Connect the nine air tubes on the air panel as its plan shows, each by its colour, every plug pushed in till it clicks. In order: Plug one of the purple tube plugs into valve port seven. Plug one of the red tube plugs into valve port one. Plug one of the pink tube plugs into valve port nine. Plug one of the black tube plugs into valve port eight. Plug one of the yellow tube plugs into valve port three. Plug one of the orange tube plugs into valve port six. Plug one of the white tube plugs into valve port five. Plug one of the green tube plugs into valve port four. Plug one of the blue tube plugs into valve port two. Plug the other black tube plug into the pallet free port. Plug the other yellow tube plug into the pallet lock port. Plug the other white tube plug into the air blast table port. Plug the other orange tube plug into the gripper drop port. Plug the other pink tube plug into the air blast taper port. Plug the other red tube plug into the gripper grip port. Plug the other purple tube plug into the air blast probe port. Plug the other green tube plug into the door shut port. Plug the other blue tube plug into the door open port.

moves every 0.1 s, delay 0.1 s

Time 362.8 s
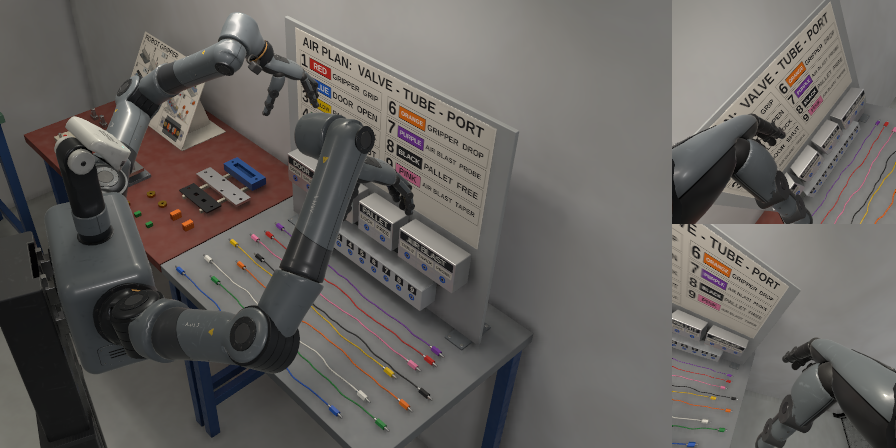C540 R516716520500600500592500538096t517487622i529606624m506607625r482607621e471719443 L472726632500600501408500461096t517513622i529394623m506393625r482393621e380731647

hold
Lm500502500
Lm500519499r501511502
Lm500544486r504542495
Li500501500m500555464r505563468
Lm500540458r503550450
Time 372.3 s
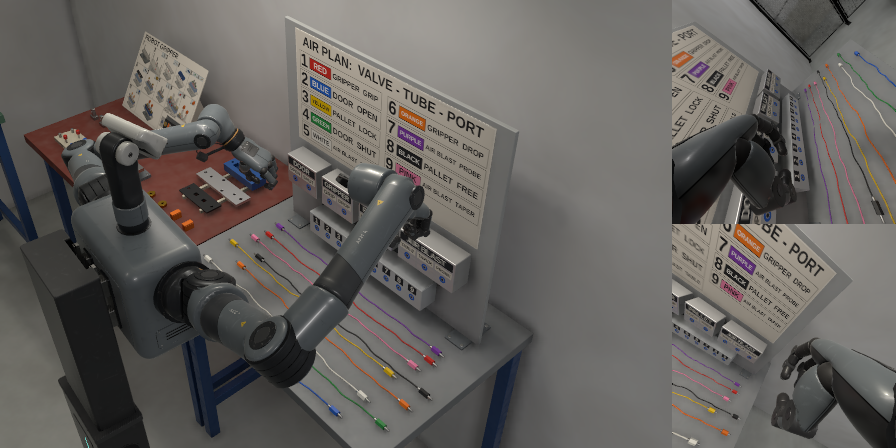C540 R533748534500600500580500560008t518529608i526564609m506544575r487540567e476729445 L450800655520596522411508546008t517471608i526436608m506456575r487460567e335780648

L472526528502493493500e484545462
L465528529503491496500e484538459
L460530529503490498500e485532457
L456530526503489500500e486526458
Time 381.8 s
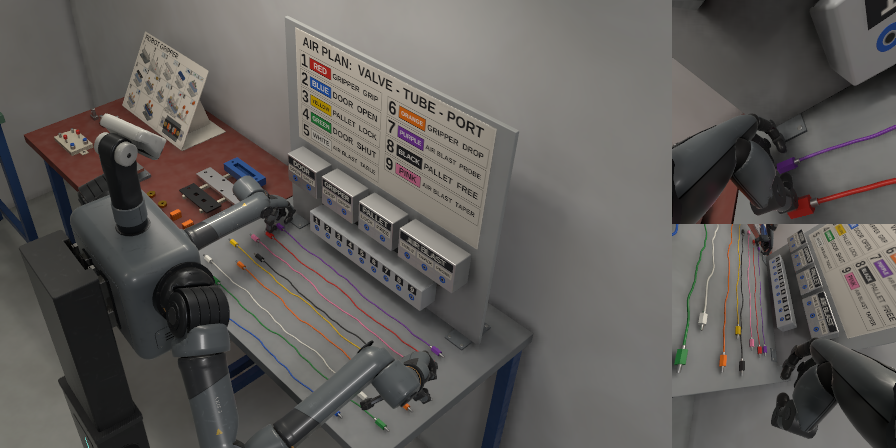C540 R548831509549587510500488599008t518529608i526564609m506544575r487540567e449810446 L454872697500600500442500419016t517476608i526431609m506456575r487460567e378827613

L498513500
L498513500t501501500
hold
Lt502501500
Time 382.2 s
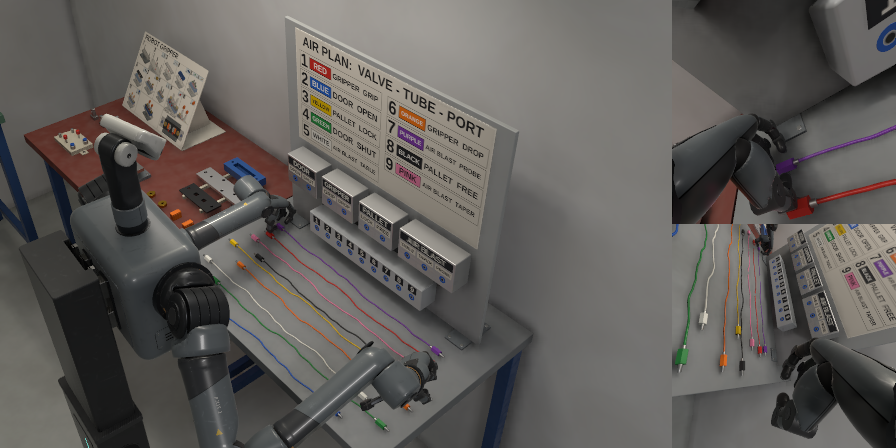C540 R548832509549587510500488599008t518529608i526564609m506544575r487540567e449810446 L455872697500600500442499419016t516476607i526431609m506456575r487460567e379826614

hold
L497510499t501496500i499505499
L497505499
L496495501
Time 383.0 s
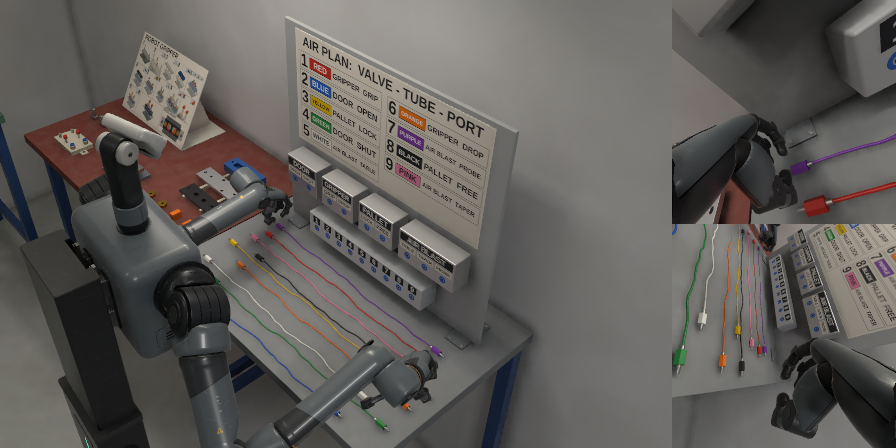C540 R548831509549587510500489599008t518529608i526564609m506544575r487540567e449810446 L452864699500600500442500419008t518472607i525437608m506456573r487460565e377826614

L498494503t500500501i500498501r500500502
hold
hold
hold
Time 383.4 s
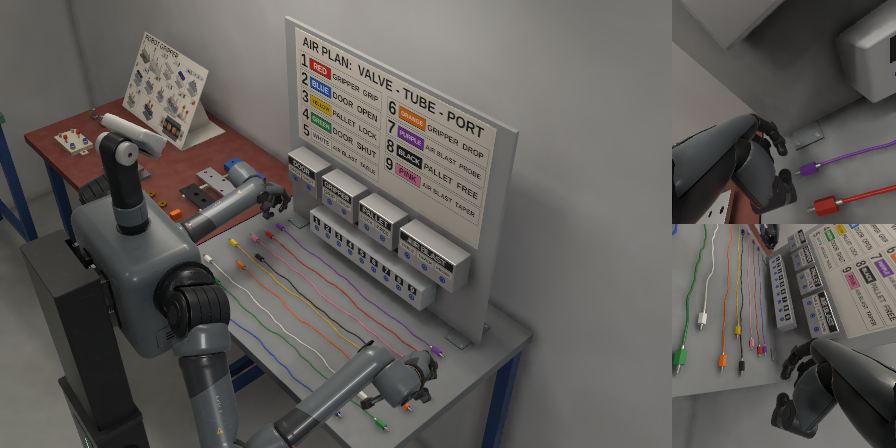C540 R549831509549587510500489599008t518529608i526564609m506544575r487540567e449810446 L451861700500600500442500419008t518471608i525436609m506456575r487460567e376826616

L501503498t500505500i501495500
L503508497500499500500
L506515494t500505500
L507519493t500502500
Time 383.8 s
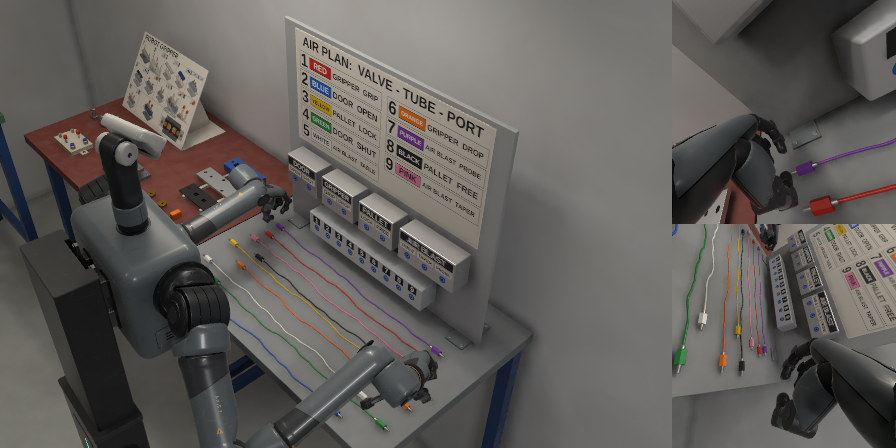C540 R548831509549587510500489599008t518529608i526564609m506544575r487540567e449810446 L452864699500600500442500418014t518475608i526432609m506456575r487460567e377826615

L505520495
L502517497
L501514499
L500512499
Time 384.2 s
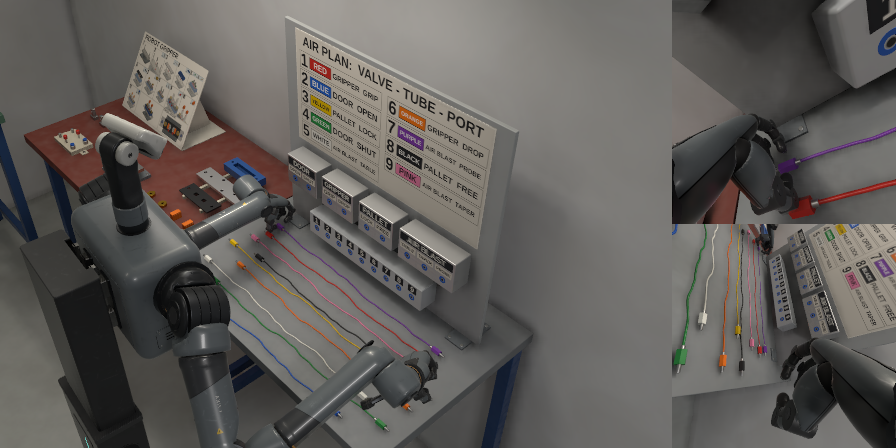C540 R549831509549587510500489599008t518529608i526564609m506544575r487540567e449810446 L454871697500600500442500418016t517477608i526431609m506456575r487460567e378827613

L499511499
L499513499
hold
Lt501501500
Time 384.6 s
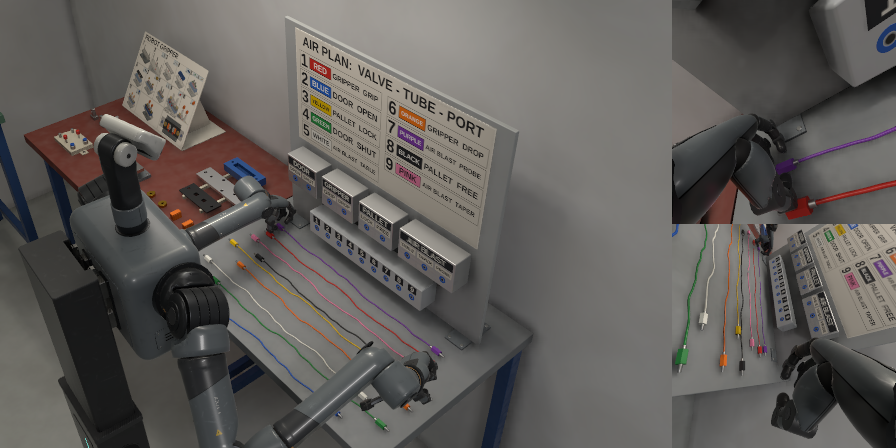C540 R548831509549587510500488599008t518529608i526564609m506544575r487540567e449810446 L455872697500600500442500418015t516476607i526431609m506456575r487460567e379826614

hold
hold
L497507499t501498500i500503500
L496500499t501496501i500505500
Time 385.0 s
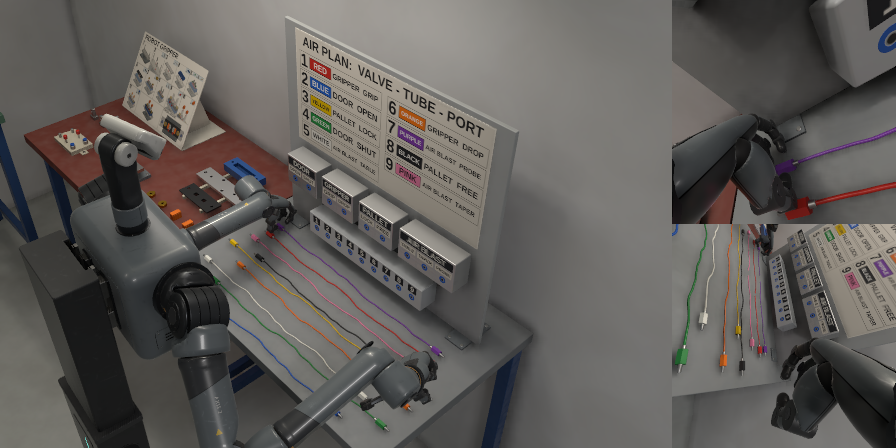C540 R548832509549587510500488599008t518529608i526564609m506544575r487540567e449810446 L455872697499600499442499418015t516476607i526431609m506456575r487460567e379826614

L495486502
L494473505t500499500i500501500
L494473506t500498499i500502499m500500498r500500498
L494481506t501497498i500504498m500500497r500500497
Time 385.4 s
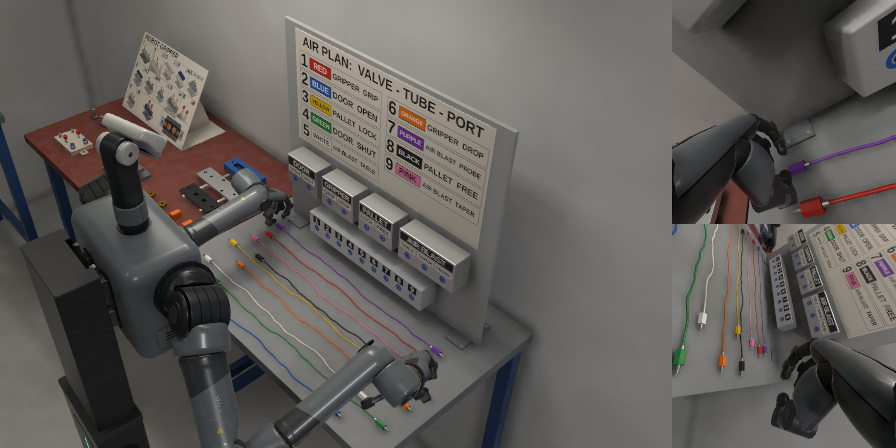C540 R549831509549587510500489599008t518529608i526564609m506544575r487540567e449810446 L453865698500600500442500418010t517473608i526435609m506456575r487460567e378827614

L496491504t500500501i500500501m500500501r500500501
L499497502t500499500i500501500m500500501r500500501
Lt499501501i500498501m500500502r500500502
hold
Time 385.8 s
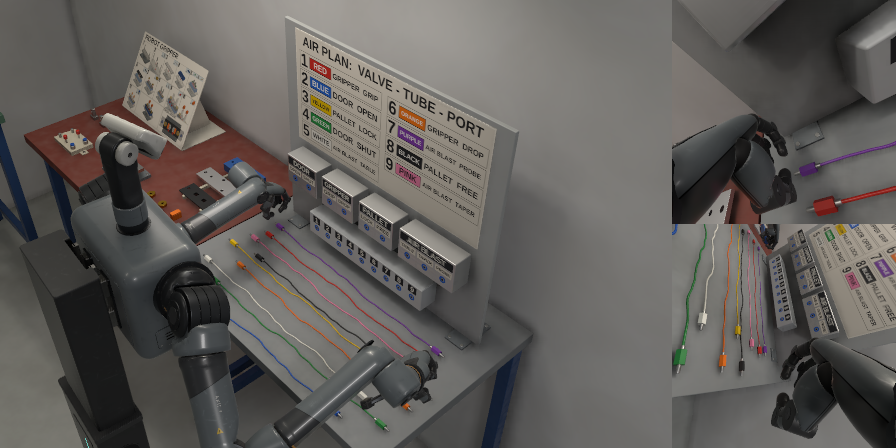C540 R549831509549587510500489599008t518529608i526564609m506544575r487540567e449810446 L451861700500600500442500418007t518471607i525437608m506456575r487460566e377826615

L501501499t500499500i500501500
L503504496i500502499m500500499r500500499
L506508493i500501500m500499500r500500499
L510513489t500498500i500501500m500500499
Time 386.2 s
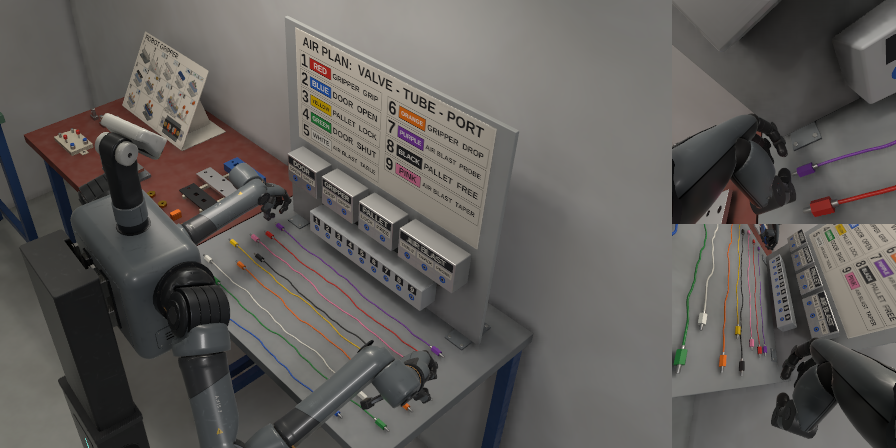C540 R548831509549587510500489599008t518529608i526564609m506544575r487540567e449810446 L452862699500600500442500418006t517470607i525438608m506456575r487460566e377826615

L513518487500501500500t501496499i500503499m500500497r500500497
L510519489
L507517493t500501501i500499501m500500501r500500502e498500499
L502515497t499503501r500500503e496500502
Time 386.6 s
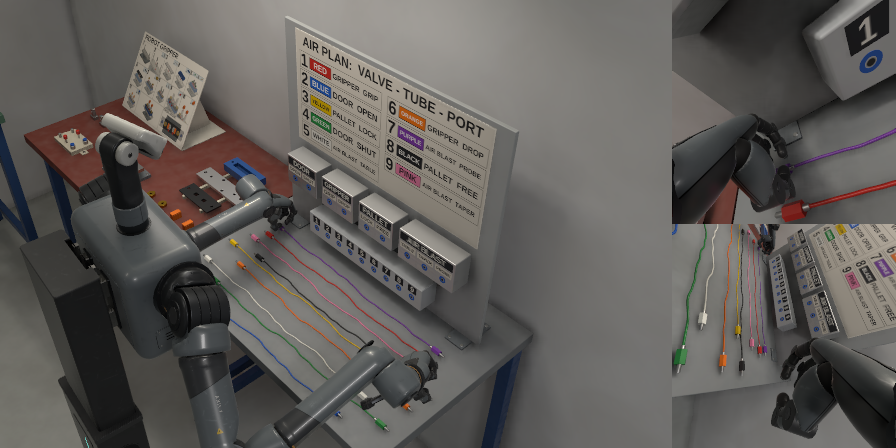C540 R549832509549587510500489599008t518529608i526564609m506544575r487540567e449810446 L457870694500600500442500419002t518467607i525440607m506456572r487460564e379827612

L500513499e498500500
L500510499m500500501
L500506499
hold
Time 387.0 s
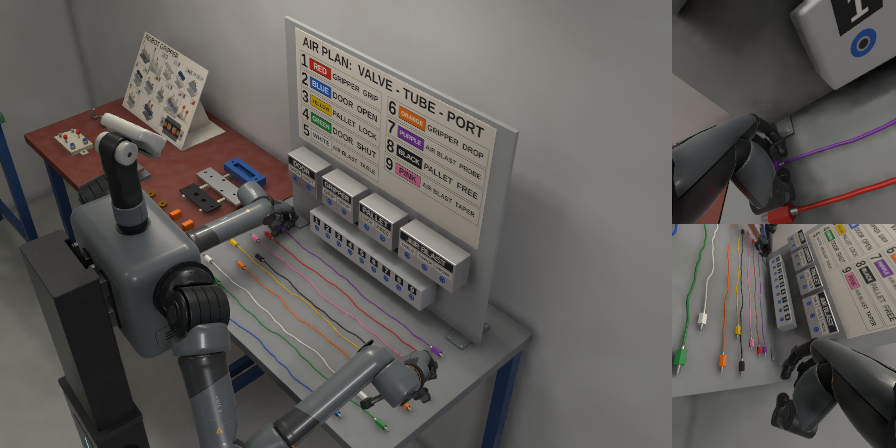C540 R548831509549587510500489599008t518529608i526564609m506544575r487540567e449810446 L457874694500600500442500419005t517469607i525438609m506456575r487460567e378827612

L500505500
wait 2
L500502500t500503502i500496501
L500499500500500500500t501504502i501495501
L501499500t501505502i501494501
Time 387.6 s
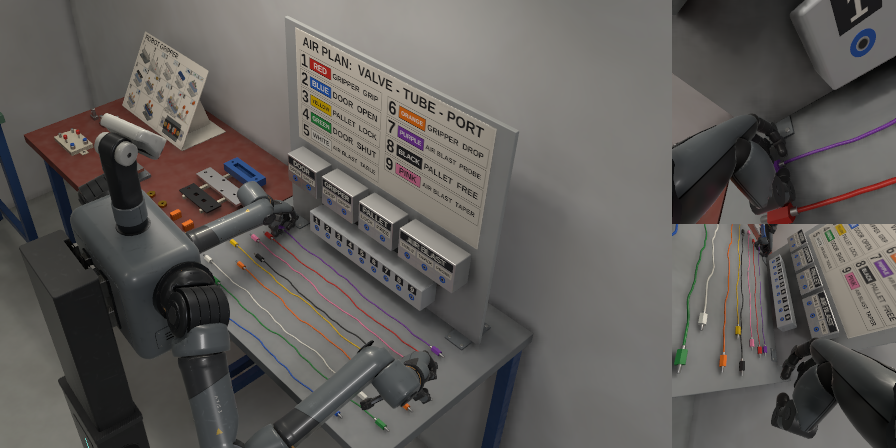C540 R548832509549587510500489599008t518529608i526564609m506544575r487540567e449810446 L458873694501600500442501419008t517471608i526436609m506456575r487460567e378827612

L500499500t500504501i500498500
L498500501
L497500503t500502500i500501500
L494501507
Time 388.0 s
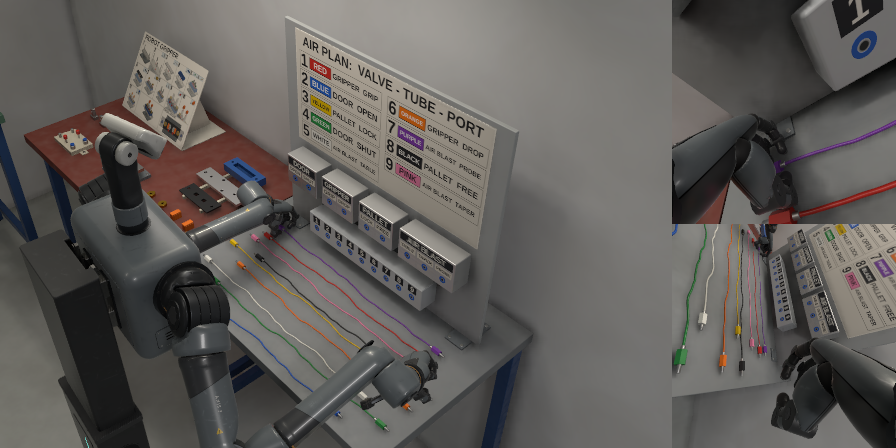C540 R548831509549587510500489599008t518529608i526564609m506544575r487540567e449810446 L457873694501600500442501419012t518474608i526433609m506456575r487460567e378827612

L491501509500500501500
L492502507
L496503504t499500500
L498504501
